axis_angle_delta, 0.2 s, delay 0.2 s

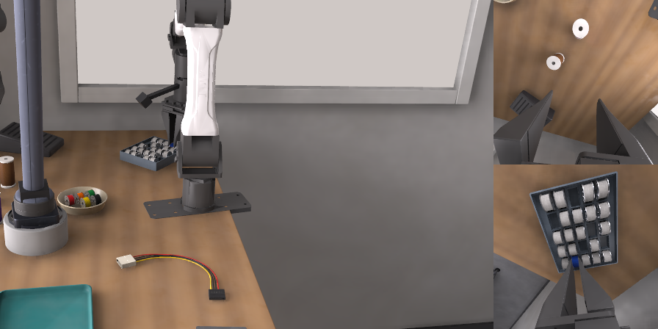R 318 -323 829, 1 0 -100, 79 62 1, 11. L 258 88 921, 2 -1 -100, -3 100 -1, 75. Camera -983 59 1367, 84 -37 -40, -37 -93 7

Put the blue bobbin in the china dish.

right position: -0.2 0.3 2.0; rotation: 0.04 0.18 0.98 0.6; gripper: 0.9
left position: 0.0 0.0 0.0; rotation: -0.08 0.67 0.74 0.1
